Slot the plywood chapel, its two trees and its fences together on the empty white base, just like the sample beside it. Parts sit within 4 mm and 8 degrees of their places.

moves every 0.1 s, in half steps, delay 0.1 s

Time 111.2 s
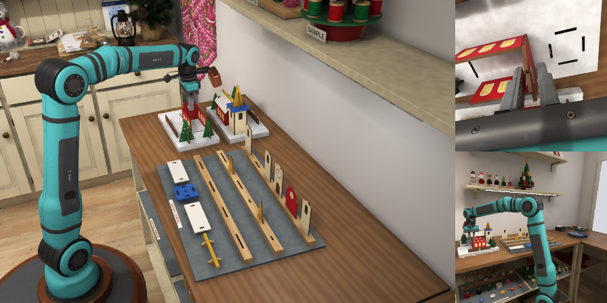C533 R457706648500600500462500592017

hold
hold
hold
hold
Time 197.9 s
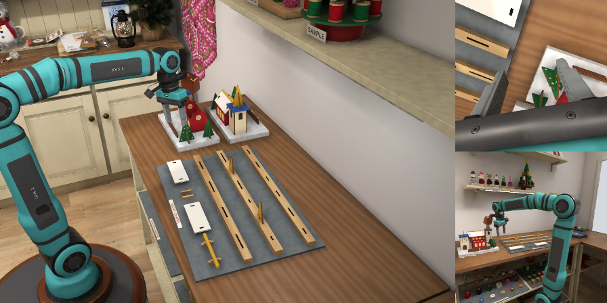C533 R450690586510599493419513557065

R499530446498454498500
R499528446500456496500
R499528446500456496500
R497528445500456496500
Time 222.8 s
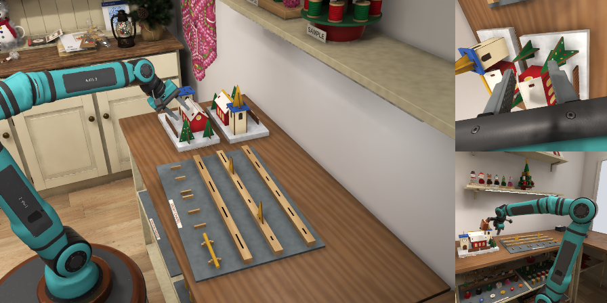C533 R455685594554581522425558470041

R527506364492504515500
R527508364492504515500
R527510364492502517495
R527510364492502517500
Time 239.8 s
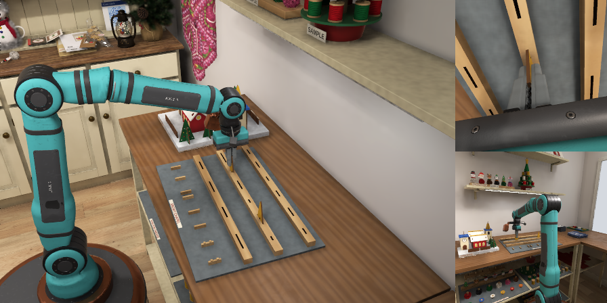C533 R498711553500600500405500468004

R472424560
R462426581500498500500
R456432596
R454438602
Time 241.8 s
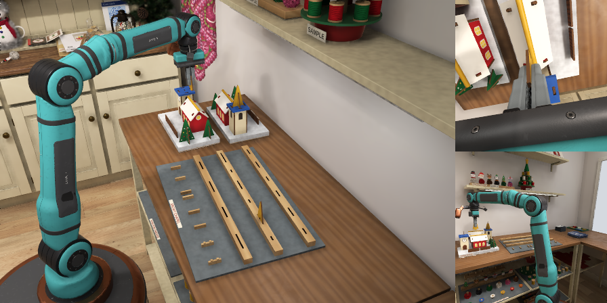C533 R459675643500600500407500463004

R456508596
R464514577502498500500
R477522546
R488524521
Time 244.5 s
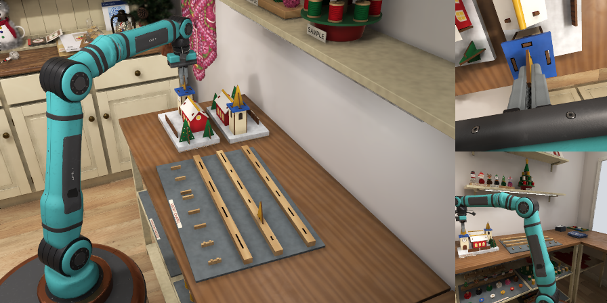C533 R451684662500600500408500462004

R500510496
R500508496
hold
hold
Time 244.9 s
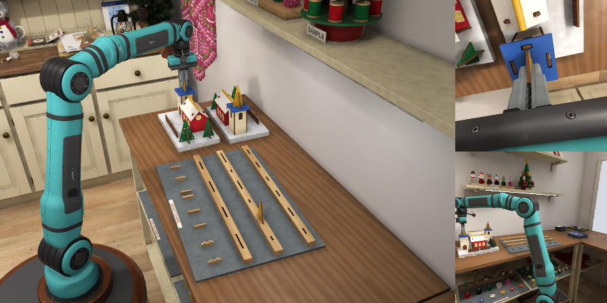C533 R451686662500600500408500462004

R498498498
hold
hold
R500498498500500500514
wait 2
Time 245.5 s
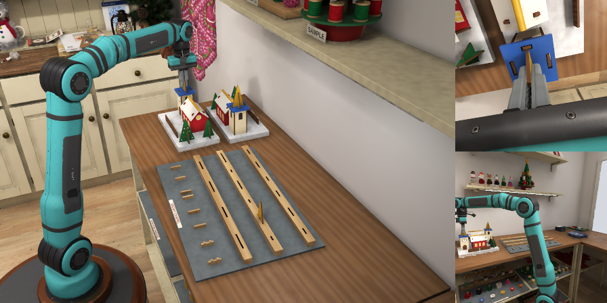C533 R451686662500600500408500462014

R500496496
hold
hold
hold
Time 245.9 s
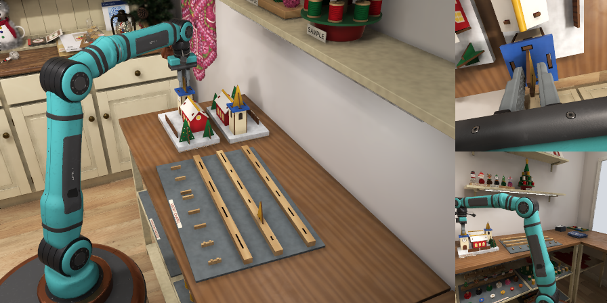C533 R451686662500600500408500462018

hold
hold
hold
hold
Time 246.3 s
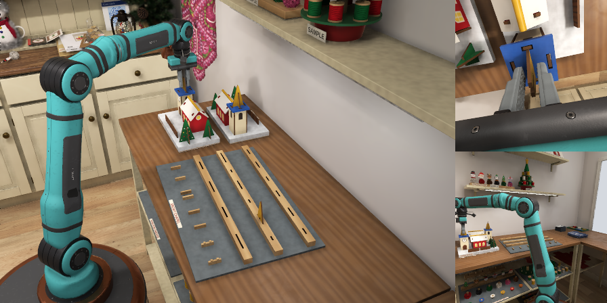C533 R451686662500600500408500462018

hold
hold
hold
hold
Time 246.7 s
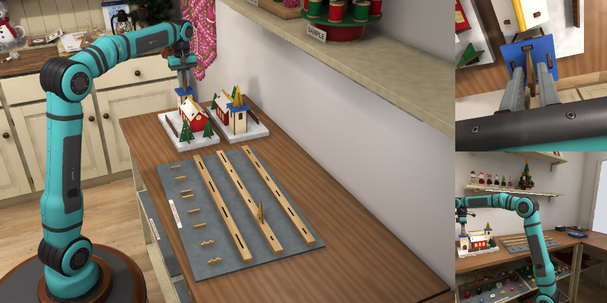C533 R451686662500600500408500462018

R498482498
R498462498
R500438496
R503424490
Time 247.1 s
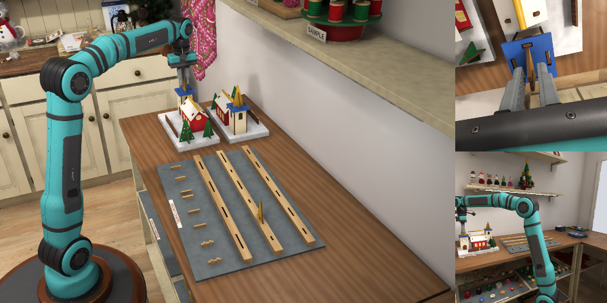C533 R451683662500600500408500462018

R511430467
R522444440
R535466407500502500500
R543484386
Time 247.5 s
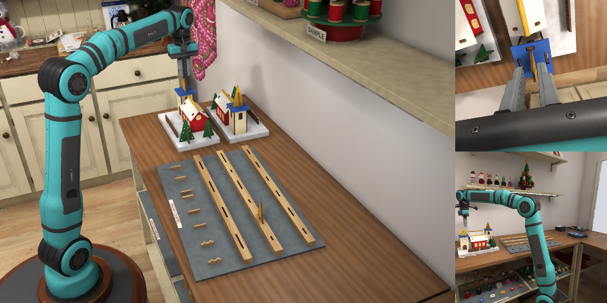C533 R453672657500600500408500462018

R548500374500502500500
R549506372
R549512372500502500500
R549514372
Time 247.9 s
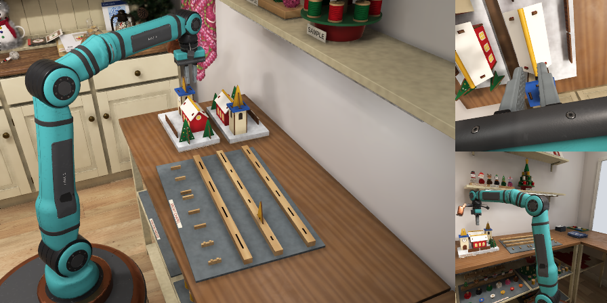C533 R462672634500600501407500463018

R549516372
R549516372
R549516372498502498500
R549516372498502498503
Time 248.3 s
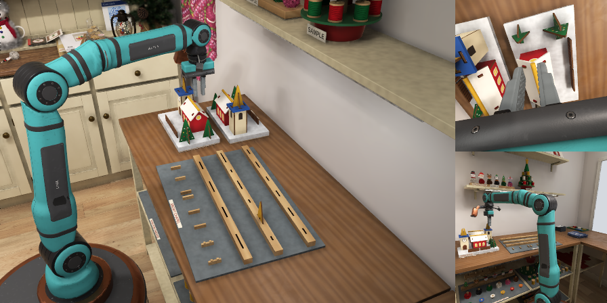C533 R471675611499600501407500463018

R548516374498502500500
R548516374
R550514374498502500500
R549516372
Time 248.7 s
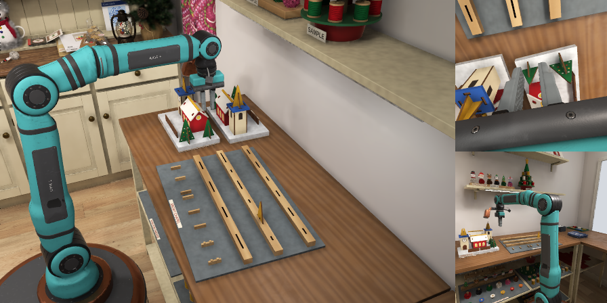C533 R478678592499600501407500464021

R549516372
R548516374500502498500
R548516374
R548516374498502498500
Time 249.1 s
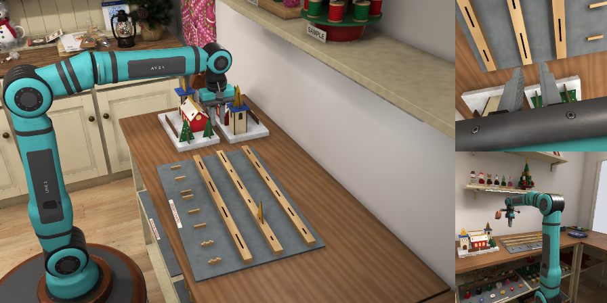C533 R488681567500600501406500465021

R548516374498502500500
R548516374
R551516372498502500500
R549516372498502500503
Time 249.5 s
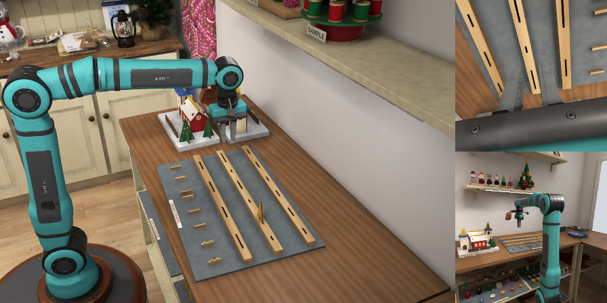C533 R497684545500600501406500466021

R548516374
R548516374
R550516374498502498500
R550516374
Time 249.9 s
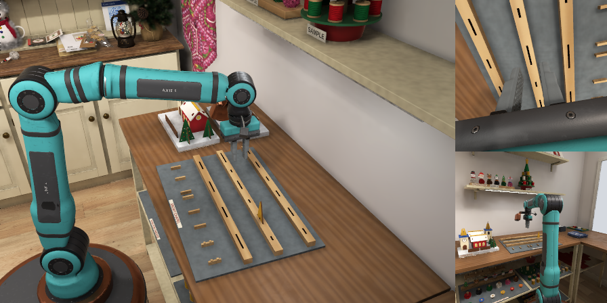C533 R505687525499600501406500467024

R548518374
R546520378498502500500
R543526390
R537528405
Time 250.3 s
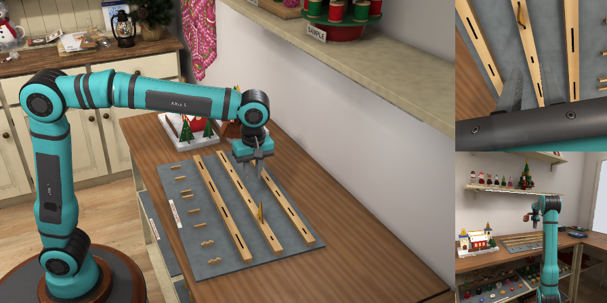C533 R514691500500600501405500468024

R524530436
R511526465
R503518488
hold
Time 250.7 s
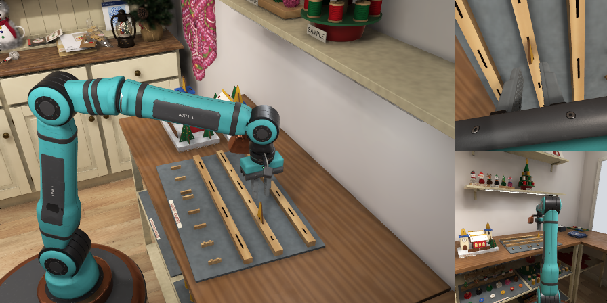C533 R519697489500600501405500468024

hold
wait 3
R496496502
R496496504
hold
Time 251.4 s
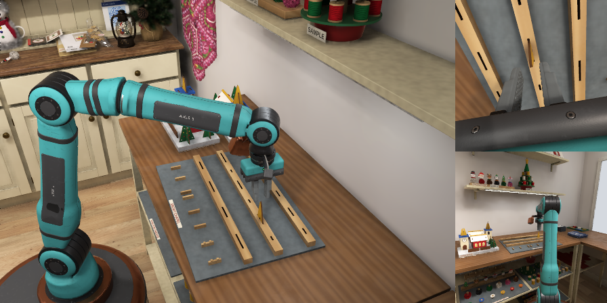C533 R519698489500600500405500468024

hold
hold
R498508502
R498520502
R498538500
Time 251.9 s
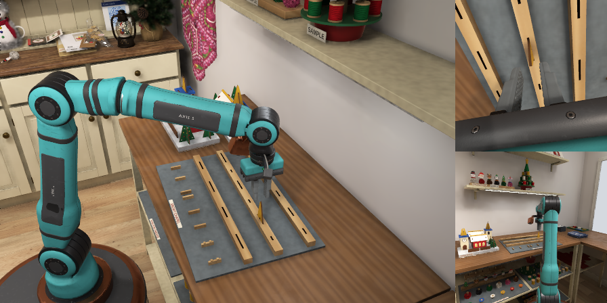C533 R519698490500600500405500468024

R498546500
R498544500
R496532502
R498516500
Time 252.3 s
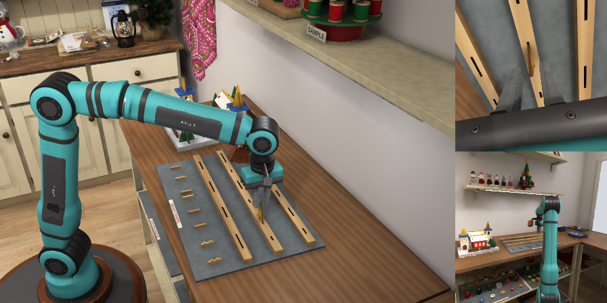C533 R519706490500600500405500468024

hold
R498500500
R496498502500500500476
hold
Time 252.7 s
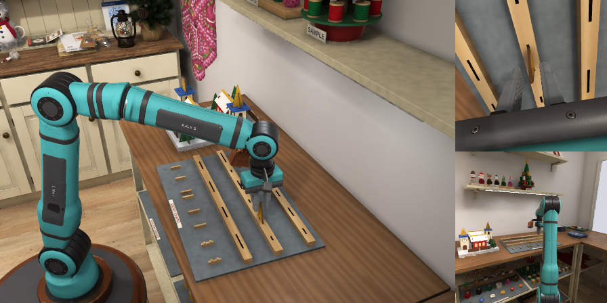C533 R519708490500600500405500468024

hold
R498496500
hold
hold
R498482500
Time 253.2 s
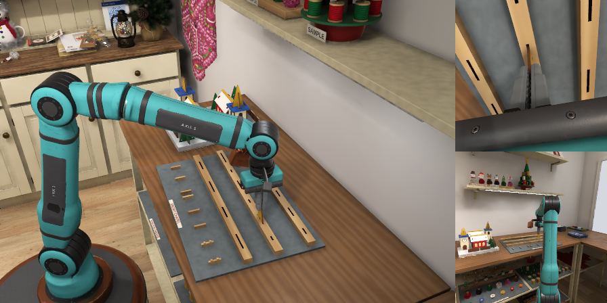C533 R519708490500600500405500468003

R498468502
R495456508500502500500
R490454517500506500500
R480454544500512500500
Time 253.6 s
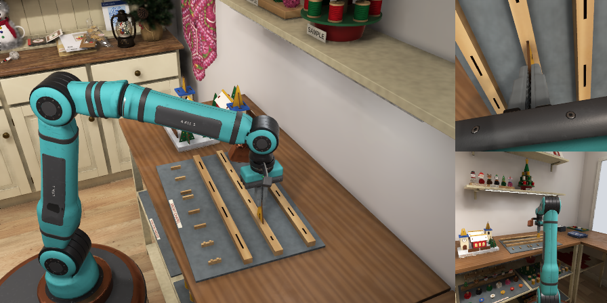C533 R519703490500600500405500469003

R469456571500518500500
R461458595500522500500
R456458606500526500500
R453460612500528498500
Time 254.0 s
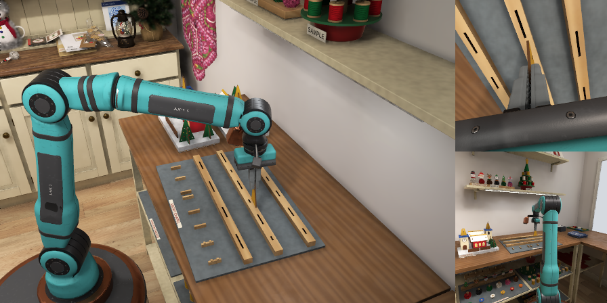C533 R514696503500600500402500480003

R451462616502528498500
R450464618502528500500
R450466618502528500500
R452466618502530500500
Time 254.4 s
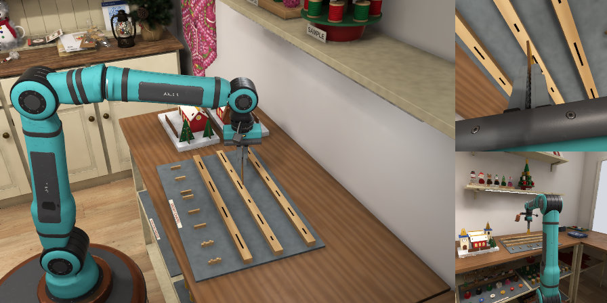C533 R506690524500600500400500498003

R450466618502530500500
R450464618502530500500
R450464618502528500500
R452466618502528500500
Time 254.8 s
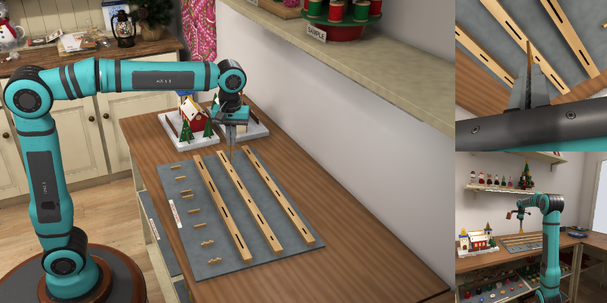C533 R497684544500600500401500516003

R452466618502528500500
R450466618502530500500
R450464618502530500500
R450466618500530500500
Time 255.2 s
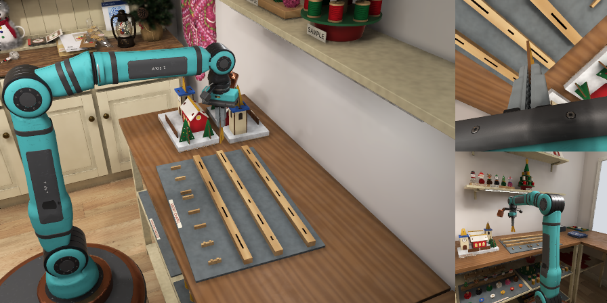C533 R489678565500600500406500533003

R452466618500528500500
R452466618502528500500
R450466618502528500500
R451466616502530500500
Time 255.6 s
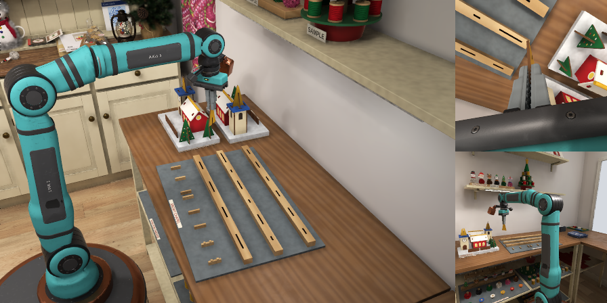C533 R481672586500600500413500550003

R453466616502530500500
R453466616502530500500
R453466616502528500500
R452466618502528500500
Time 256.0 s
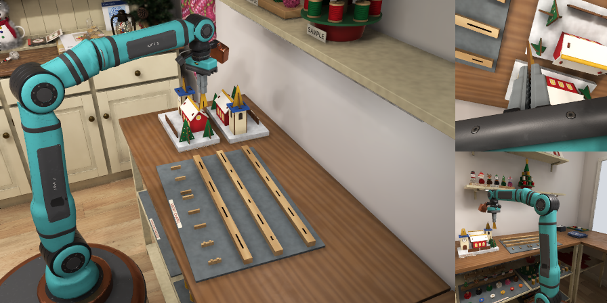C533 R473667607500600500424500565003

R452466618500528502500
R451466616500530502500
R453468616502530500500
R451466616502530500500
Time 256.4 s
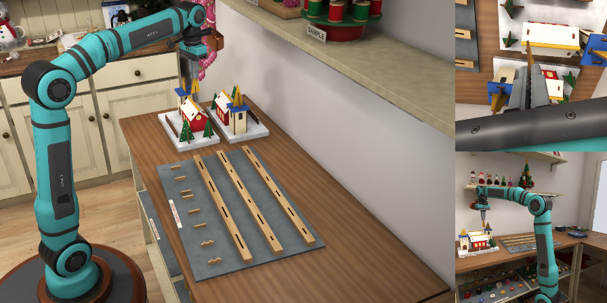C533 R464661628500600500437500578003

R453466616502528500500
R453470614500528500500
R455476610500528500500
R459486594502524500500
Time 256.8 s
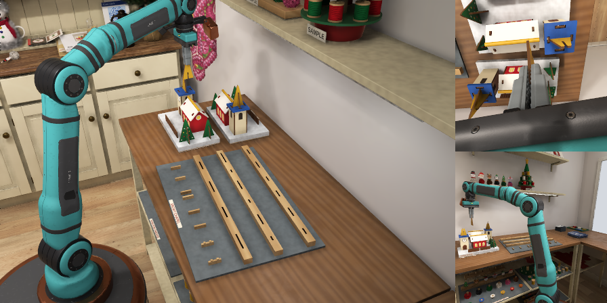C533 R456656649501600500452500588003

R467496575502520500500
R480508544
R490516519
R498514504
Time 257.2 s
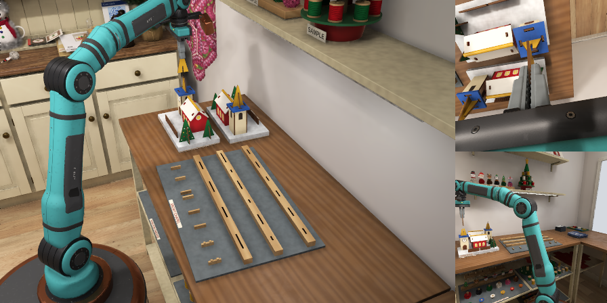C533 R451656662501600500462500592003

hold
hold
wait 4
R501498492
hold
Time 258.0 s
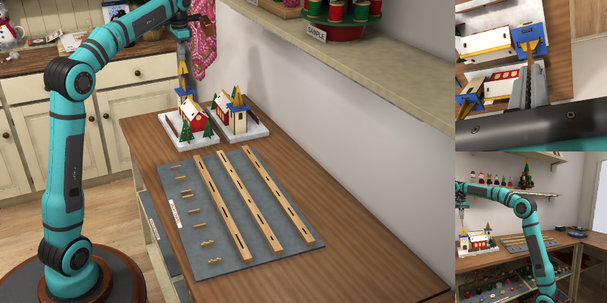C533 R451657662501600501462500592003

hold
R500496496
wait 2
R500498496
R500504496
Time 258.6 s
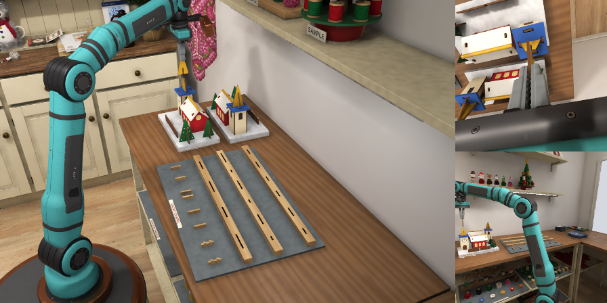C533 R451657662501600500462500592003

R500508498
R500510498500502498500
R500510498
R500510496
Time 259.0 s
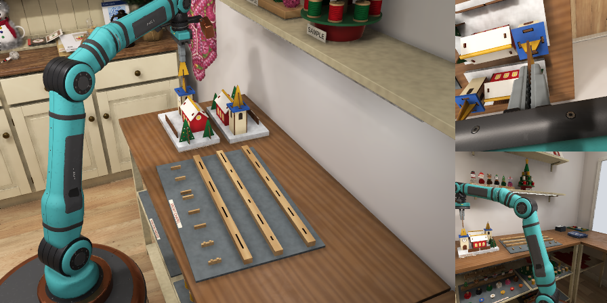C533 R451659662501600500462500593003

R500512496
R500512498
R500512498
R500510498
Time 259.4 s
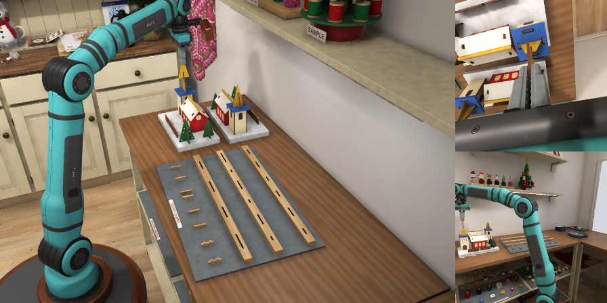C533 R451661662501600501462500593003

R500510496
R500510496
R500510496
R500512498
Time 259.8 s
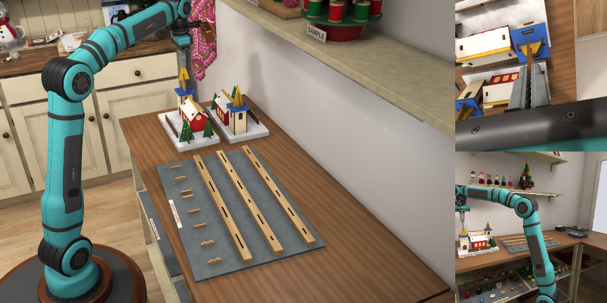C533 R451664662501600500462500593003

R500512498
R498512498
R498510496
R498510496
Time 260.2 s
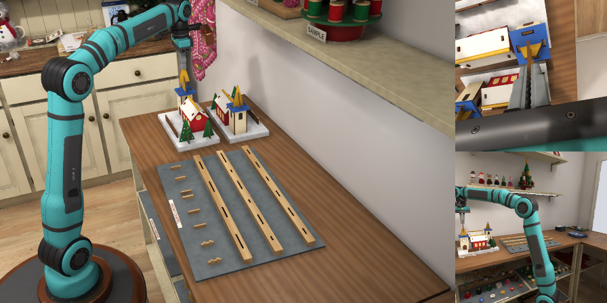C533 R451667662501600500462500593003

R500510498
R500510498
R500512498
R500512496
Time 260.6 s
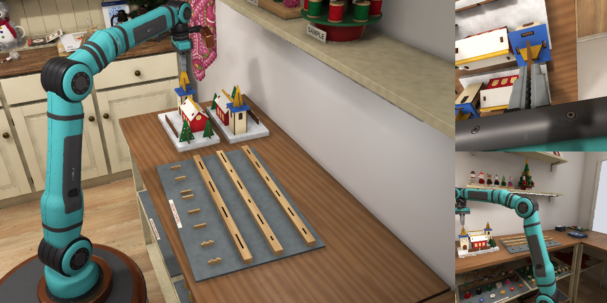C533 R451669662501600500462500593003

R500512496
R500510498
R498510498
R498510498
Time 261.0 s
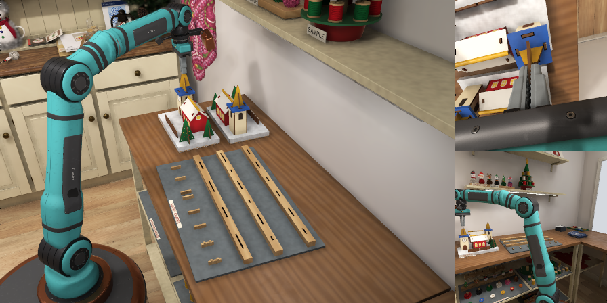C533 R452672662501600500462500593003

R498510496
R500510496
R500510496
R500510498
